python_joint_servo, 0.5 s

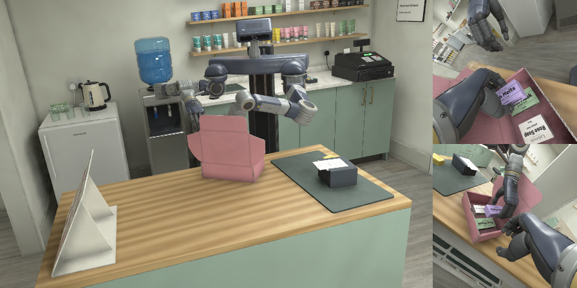R joints 70 90 -75 115 94 -54 4, 460 -162 1033, 16 14 -98, 72 66 21, 35, tips 15 22 124, 21 72 125, 4 72 126, -12 72 122, -27 74 109. L joints 13 81 -63 63 95 -82 -46, 537 -34 988, 2 -1 -100, 5 100 0, 40, tips 15 -19 124, 21 -74 125, 4 -74 125, -13 -74 121, -28 -72 109. Torso joints 530. Base. Camera 1919 463 1555, -87 -34 -35, -33 94 -8
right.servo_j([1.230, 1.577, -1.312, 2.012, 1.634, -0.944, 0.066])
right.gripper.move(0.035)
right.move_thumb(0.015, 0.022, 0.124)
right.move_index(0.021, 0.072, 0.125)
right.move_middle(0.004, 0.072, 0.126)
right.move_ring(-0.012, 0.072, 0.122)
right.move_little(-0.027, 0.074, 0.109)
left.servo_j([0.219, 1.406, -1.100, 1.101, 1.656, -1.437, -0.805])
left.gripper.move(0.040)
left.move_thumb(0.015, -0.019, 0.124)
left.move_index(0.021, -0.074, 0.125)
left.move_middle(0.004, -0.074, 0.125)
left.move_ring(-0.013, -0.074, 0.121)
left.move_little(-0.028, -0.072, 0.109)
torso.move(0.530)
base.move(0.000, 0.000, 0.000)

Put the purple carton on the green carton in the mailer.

right.move_thumb(0.015, 0.022, 0.125)
right.move_index(0.021, 0.072, 0.126)
right.move_little(-0.027, 0.075, 0.109)
left.servo_j([0.226, 1.339, -1.121, 1.108, 1.617, -1.400, -0.841])
left.gripper.move(0.025)
left.move_thumb(0.015, -0.036, 0.120)
left.move_index(0.021, -0.064, 0.124)
left.move_middle(0.004, -0.069, 0.123)
left.move_ring(-0.013, -0.071, 0.121)
left.move_little(-0.027, -0.071, 0.109)
